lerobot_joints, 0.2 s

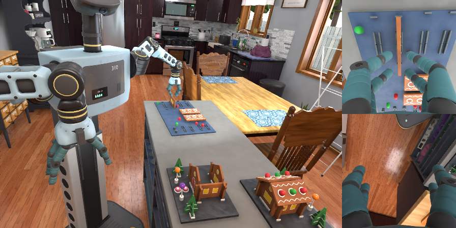R joints -14 102 29 134 -71 92 160, 330 -289 291, 0 0 -100, 36 93 0, 112, tips 19 -66 131, 19 66 131, -19 66 131, -19 -66 131. L joints 69 124 -117 60 -53 61 -30, -14 748 107, 1 -1 -100, 69 73 0, 21, tips 19 19 131, 19 -19 131, -19 -19 131, -19 19 131. Torso joints 780. Base. Camera 728 -538 653, -45 78 -43, 84 53 8
{"right_j1.pos": -14.4, "right_j2.pos": 101.7, "right_j3.pos": 29.5, "right_j4.pos": 134.2, "right_j5.pos": -71.5, "right_j6.pos": 92.5, "right_j7.pos": 159.9, "right_grip.pos": 100, "right_thumb_x.pos": 18.6, "right_thumb_y.pos": -65.9, "right_thumb_z.pos": 131.1, "right_index_x.pos": 18.6, "right_index_y.pos": 65.8, "right_index_z.pos": 131.2, "right_middle_x.pos": -18.6, "right_middle_y.pos": 65.8, "right_middle_z.pos": 131.2, "right_ring_x.pos": -18.6, "right_ring_y.pos": -65.8, "right_ring_z.pos": 131.2, "left_j1.pos": 69.2, "left_j2.pos": 123.7, "left_j3.pos": -116.6, "left_j4.pos": 59.6, "left_j5.pos": -53.0, "left_j6.pos": 60.9, "left_j7.pos": -30.5, "left_grip.pos": 19, "left_thumb_x.pos": 18.7, "left_thumb_y.pos": 18.7, "left_thumb_z.pos": 131.2, "left_index_x.pos": 18.6, "left_index_y.pos": -18.8, "left_index_z.pos": 131.4, "left_middle_x.pos": -18.6, "left_middle_y.pos": -19.2, "left_middle_z.pos": 130.9, "left_ring_x.pos": -18.6, "left_ring_y.pos": 18.8, "left_ring_z.pos": 131.1, "t1.pos": 779.6, "forward.pos": 0.0, "left.pos": 0.0, "turn_left.pos": 0.0}

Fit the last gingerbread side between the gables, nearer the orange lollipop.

{"right_j1.pos": -14.4, "right_j2.pos": 101.8, "right_j3.pos": 29.5, "right_j4.pos": 134.2, "right_j5.pos": -71.5, "right_j6.pos": 92.5, "right_j7.pos": 159.9, "right_grip.pos": 100, "right_thumb_x.pos": 18.6, "right_thumb_y.pos": -65.8, "right_thumb_z.pos": 131.2, "right_index_x.pos": 18.6, "right_index_y.pos": 65.7, "right_index_z.pos": 131.2, "right_middle_x.pos": -18.6, "right_middle_y.pos": 65.7, "right_middle_z.pos": 131.2, "right_ring_x.pos": -18.6, "right_ring_y.pos": -65.7, "right_ring_z.pos": 131.2, "left_j1.pos": 71.2, "left_j2.pos": 121.6, "left_j3.pos": -118.9, "left_j4.pos": 54.4, "left_j5.pos": -52.1, "left_j6.pos": 61.5, "left_j7.pos": -31.6, "left_grip.pos": 19, "left_thumb_x.pos": 18.7, "left_thumb_y.pos": 18.3, "left_thumb_z.pos": 131.2, "left_index_x.pos": 18.6, "left_index_y.pos": -18.7, "left_index_z.pos": 131.3, "left_middle_x.pos": -18.6, "left_middle_y.pos": -19.3, "left_middle_z.pos": 130.8, "left_ring_x.pos": -18.6, "left_ring_y.pos": 18.7, "left_ring_z.pos": 131.1, "t1.pos": 779.6, "forward.pos": -0.1, "left.pos": 0.1, "turn_left.pos": 0.0}
